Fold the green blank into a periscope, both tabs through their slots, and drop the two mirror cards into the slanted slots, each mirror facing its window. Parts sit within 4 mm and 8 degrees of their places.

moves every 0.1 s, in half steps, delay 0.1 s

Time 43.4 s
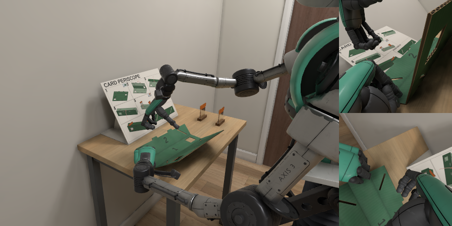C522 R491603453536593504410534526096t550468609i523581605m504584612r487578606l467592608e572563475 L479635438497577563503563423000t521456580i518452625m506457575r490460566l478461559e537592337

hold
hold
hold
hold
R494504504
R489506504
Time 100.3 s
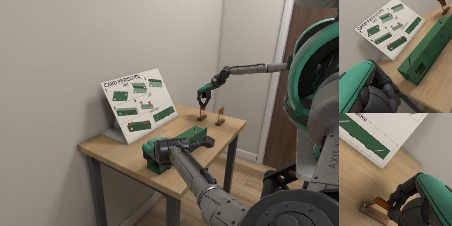C522 R544616553500600500417500555000t515539624i524553625m506553625r491540559l480539554e639549502 L491608398495595532533531411000t522454581i517451625m506457574r490460566l480468566e527552283

Rl501499501
hold
hold
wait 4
R500484500
R500466500
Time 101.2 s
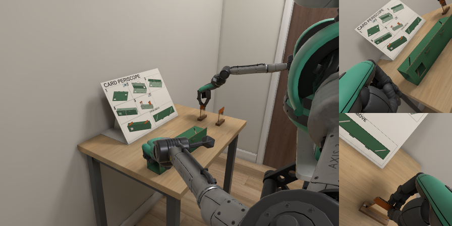C522 R544616553500600500417500555000t515539624i523553626m506553625r491540559l480537555e639549502 L491608398495595532533531411000t522454581i517451625m506457574r490460566l480468566e527552283

R500452500
R499444493500498500500
R484426467503488499500
R469414436503480499500
R455424411503476499500
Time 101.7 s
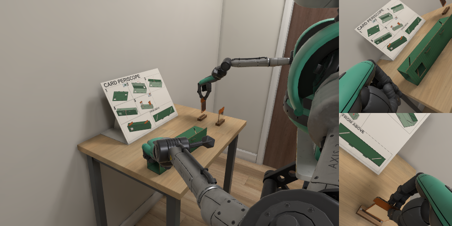C522 R543603550500600501415500553000t515539624i523553626m506553625r491540559l480537555e641543503 L491608398495595532533531411000t522454581i517451625m506457574r490460566l480468566e527552283

R451446396502478496500
R446468388503480497500
R445484385503482497500
R444490382503482497500
R441490383503482499500
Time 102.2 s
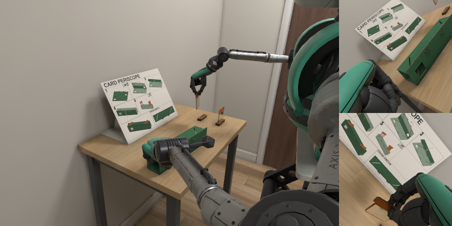C522 R531590523502600505407500536000t515539624i523553626m506553625r491540559l480537555e638545504 L491608398495595532533531411000t522454581i517451625m506457574r490460566l480468566e527552283

R441492383503484499500
R444494382503484499500
R444498382504482500500
R444502382504482500500
R444504382505482498500e414534476
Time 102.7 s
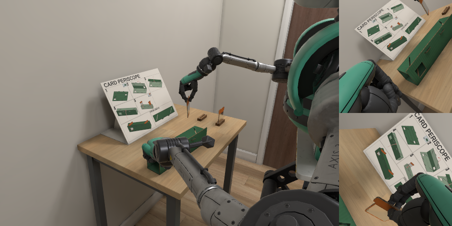C522 R516588493502600509402500520000t515539624i523553626m506553625r491540559l480537555e621557501 L491608398495595532533531411000t522454581i517451625m506457574r490460566l480468566e527552283

R445504380503484499500e412528471
R442504381504484500500
R444506382504482500500
R444512382504482500500
R445520385504482500500
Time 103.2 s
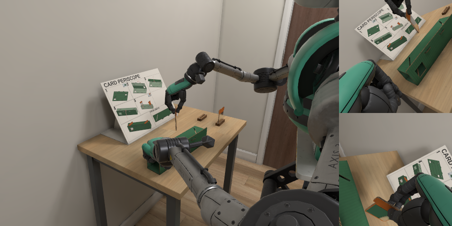C522 R502589461501599513400500505000t515539624i523553626m506553625r491540559l480537555e598565493 L491608398495595532533531411000t522454581i517451625m506457574r490460566l480468566e527552283

R445524385504480502500
R449522391504482502500
R469514430502488501500
R489504476
hold
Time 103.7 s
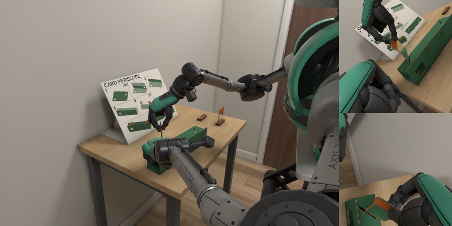C522 R489594434499598517401501490000t515539624i523553626m506553625r491540559l480537555e580569478 L491608398495595532533531411000t522454581i517451625m506457574r490460566l480468566e527552283

hold
hold
R500500500
R502508501498500504500
R506520502498502510500
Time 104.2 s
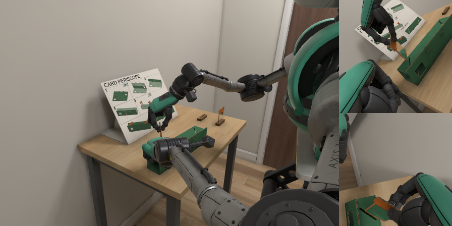C522 R489594434499599517401500489000t515539624i523553626m506553625r491540559l480537555e580569478 L491608398495595532533531411000t522454581i517451625m506457574r490460566l480468566e527552283

R507522503498502510500e524510510
R504512500498502506500
hold
hold
hold
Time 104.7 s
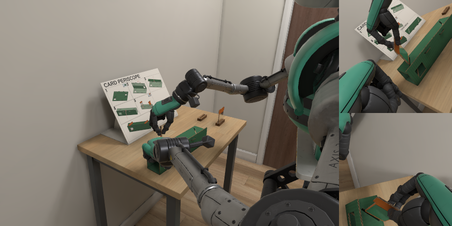C522 R490598434493599515401495491000t515539624i523553626m506553625r491540559l480537555e584571480 L491608398495595532533531411000t522454581i517451625m506457574r490460566l480468566e527552283

R501500498
R501502498
R501506498
R501508498
R499508497
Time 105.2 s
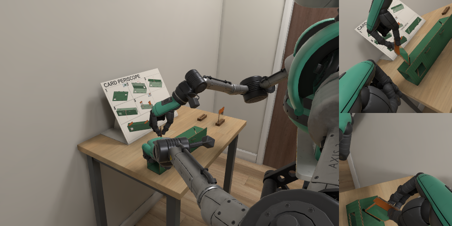C522 R490598434493599515401495491000t515539624i523553626m506553625r491540559l480537555e584571479 L491608398495595532533531411000t522454581i517451625m506457574r490460566l480468566e527552283

R499508497
R499508502496500500500
R501508507487500499500
R502506512483500499500
R500506511485500500500
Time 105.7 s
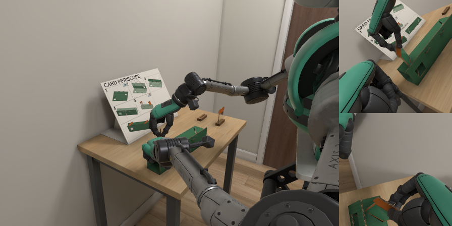C522 R490601434494599511401495491000t515539624i523553626m506553625r491540559l480537555e585572480 L491608398495595532533531411000t522454581i517451625m506457574r490460566l480468566e527552283

R500508511487500499500
R500510511487500499500
R499508508489500500500
hold
hold
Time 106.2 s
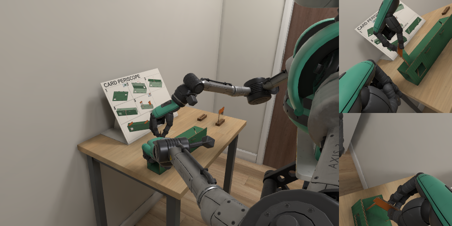C522 R490603436495600499400495492000t515539624i523553626m506553625r491540559l480537555e589573481 L491608398495595532533531411000t522454581i517451625m506457574r490460566l480468566e527552283

hold
R502522501498500499500
R502544501
R502556501
R502550501499500502500
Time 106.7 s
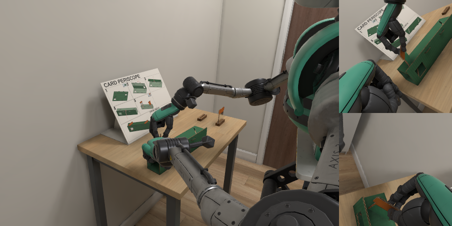C522 R490607436495600498400495492000t515539624i523553626m506553625r491540559l480537555e590575481 L491608398495595532533531411000t522454581i517451625m506457574r490460566l480468566e527552283

R502536501
R502520501
R500510500
R500508500
hold
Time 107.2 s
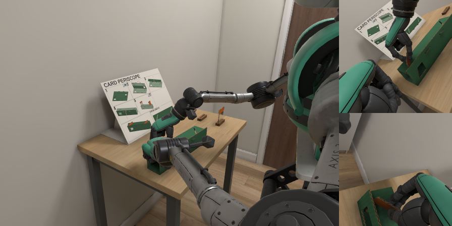C522 R490616436495600497400494492000t515539624i523553626m506553625r491540559l480537555e592577479 L491608398495595532533531411000t522454581i517451625m506457574r490460566l480468566e527552283

hold
Rt502512496i499493498m500495498l500499500
Rt501504499i500498499m500498499l500500501
Rt500499500i500501500m500501500l500501500
Rt500499500l500501500
Rt500498500i499502500m500502500
Rt500498500i499502500m500502500
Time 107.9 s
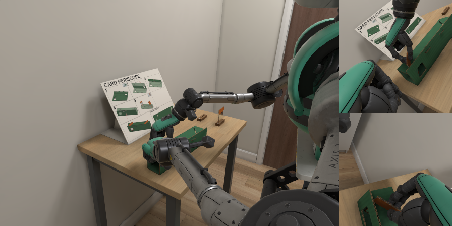C522 R490616436494600497401494492002t515538624i524554626m507555625r491540559l479538555e593577479 L491608398495595532533531411000t522454581i517451625m506457574r490460566l480468566e527552283

Rt500493500i500507500m500507500r500500501l501500501
Rt500490500i500508499m500507500r500500502l500500502
Rt500489500r500501505
Rt500490501i501503500
R500498500t500492501l500501501
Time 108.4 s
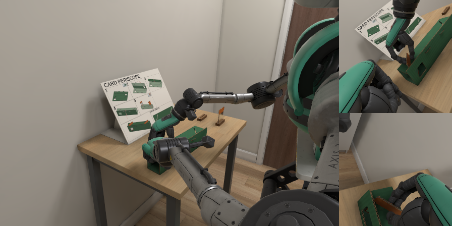C522 R490616436494600497400494492016t515531623i523562625m507562625r491540561l479538557e593577479 L491608398495595532533531411000t522454581i517451625m506457574r490460566l480468566e527552283

R500480500r499500502
R500458500t500496501r499500502l500501501
R500432500t500503501l500500501
R500426500t500506500r500500502l500500501e483476514
R500448500l500500501
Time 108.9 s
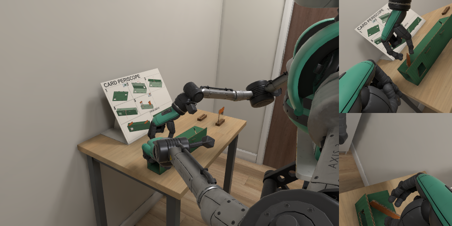C522 R490609436494600497401494492024t515524625i524563626m507563625r490541565l478539558e591575480 L491608398495595532533531411000t522454581i517451625m506457574r490460566l480468566e527552283

hold
R500498500t500502500
hold
hold
B499494501
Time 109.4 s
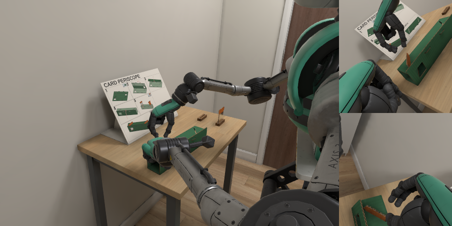C522 R490602436495600497400494492017t515530624i524563626m507563625r490541566l478539559e589573482 L491608398495595532533531411000t522454581i517451625m506457574r490460566l480468566e527552283

B497483503
B495471506
B494461508
B493454509
L503498503 B492450509
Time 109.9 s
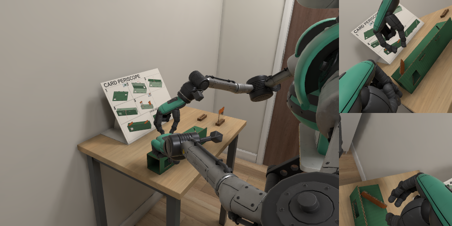C522 R497602445495600497401494490017t515531624i524563626m507563625r490541566l478539559e594573490 L499608406495595532535532412000t522454581i517451625m506457574r490460566l480468566e535552291

B491450510
B492453510
B493460508
B495468506
B497479504
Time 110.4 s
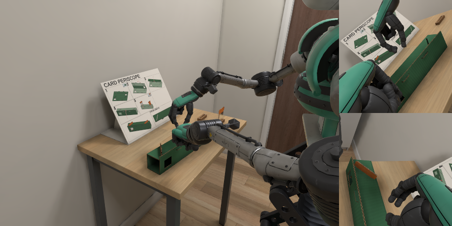C522 R510602461494600497401494487017t515531624i524563626m507563625r490541566l478539559e606573510 L513607423493595531537531413000t522454581i517451625m506457574r490460566l480468566e553552309

hold
hold
hold
hold
hold
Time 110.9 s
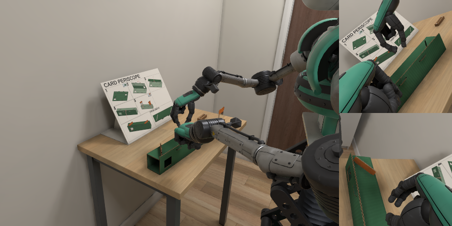C522 R511602463495600497401494486017t515531624i524563626m507563625r490541566l478539559e608573514 L514608424494595532538532413000t522454581i517451625m506457574r490460566l480468566e557552312

hold
hold
hold
hold
R521494527501474498500
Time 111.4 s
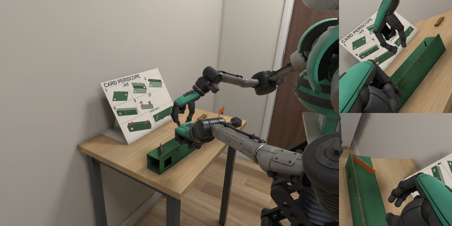C522 R511602463495600497401494486017t515531624i524563626m507563625r490541566l478539559e608573514 L514608425494595531538531413000t522454581i517451625m506457574r490460566l480468566e557552313

R543486558501446498500
R553480573500434500500
R552480570500432500500
R551482568501432498500
R550482567501432498500
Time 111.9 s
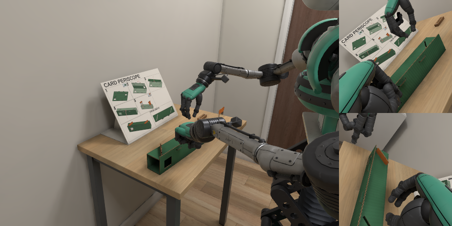C522 R522599478497600497419496442017t515531624i524563626m507563625r490541566l478539559e618566526 L515608425493595531538531413000t522454581i517451625m506457574r490460566l480468566e557552312

R551484568501432498500
R553488569501432498500
R552492570501432498500
R553494569501432498500
R551496568501432498500
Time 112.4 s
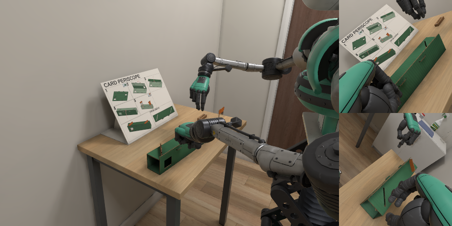C522 R535596496499600497466497406017t515531624i524563626m507563625r490541566l478539559e623560532 L514608425493595531538531413000t522454581i517451625m506457574r490460566l480468566e557552312

R551496568501432498500
R553498569501432498500
R553500569501432498500
R554504567503432499500e490474509
R552506566503432499500e496458515
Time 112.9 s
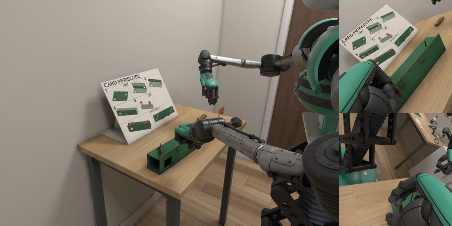C522 R549596514500600498526498403017t515531624i524563626m507563625r490541566l478539559e621556533 L514608425494595531538531413000t522454581i517451625m506457574r490460566l480468566e557552312

R551508568503432499500e498450519
R553512569503432499500e503450519
R553512569502432501500e508452517
R550510565500438500500e513454514
R532506542501460498500e505470509
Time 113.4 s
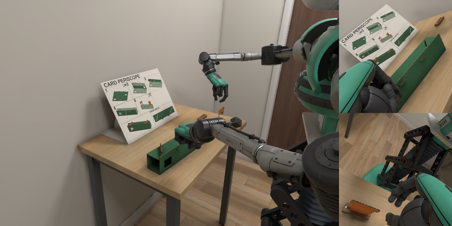C522 R562599532499600500576500435017t515531624i524563626m507563625r490541566l478539559e622544537 L514608425493595531538531413000t522454581i517451625m506457574r490460566l480468566e557552312

R513502516501484498500
R502500501
hold
R501506498
R504540495e498500499
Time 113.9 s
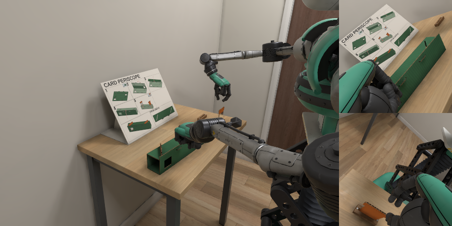C522 R565600536500600500583500445017t515531624i524563626m507563625r490541566l478539559e623540539 L514608425494595531538531413000t522454581i517451625m506457574r490460566l480468566e557552312

R508572492500498500500e497510497
R507574494e496518494
R503556497
R502528501
R500508500
